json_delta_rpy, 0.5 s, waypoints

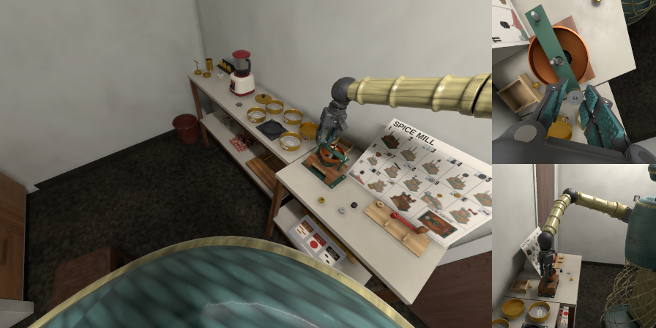R 828 -6 161, 0 1 -100, -35 94 1, 32. Camera 120 33 729, 58 28 -77, 44 -90 0

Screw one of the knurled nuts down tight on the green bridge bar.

{"arm": {"position": {"x": -0.3, "y": 0.7, "z": -0.3}, "rotation": {"roll": 0.2, "pitch": 0.2, "yaw": -2.1}, "grip": 0.12}}
